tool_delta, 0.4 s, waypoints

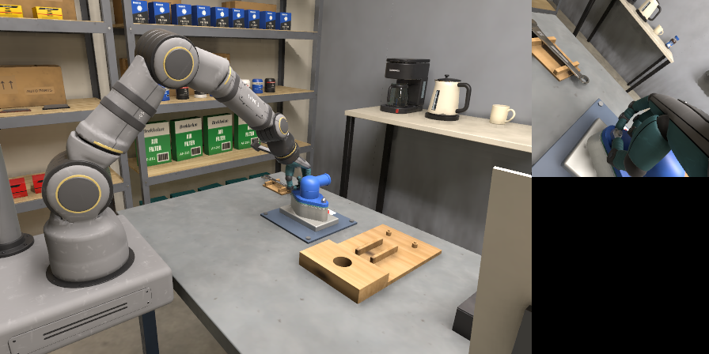R 93 375 936, -1 100 0, 80 1 60, 3, tips 12 28 90, 18 49 92, 6 38 62. Base. Camera 1266, 1 34 94, 100 -2 0

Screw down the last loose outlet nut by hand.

R501500500500500500502t504498500i497502500m500500500 B500500500
